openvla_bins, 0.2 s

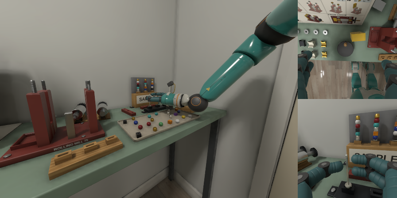R 4 -12 526, -79 -12 60, 61 -15 78, 13, tips 0 -16 130, 12 15 131, -12 15 130. L -421 -155 97, 0 98 18, 83 -10 55, 126, tips 0 75 145, 12 -74 147, -12 -74 147. Base. Head -34 10. Camera 944, 0 -98 -18

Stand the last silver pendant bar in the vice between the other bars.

133 127 124 128 128 128 26 128 128 128 128 128 128 128 128 128 128 128 128 128 128 128 255 128 128 128 128 128 128 128 128 128 128 128 128 128 128
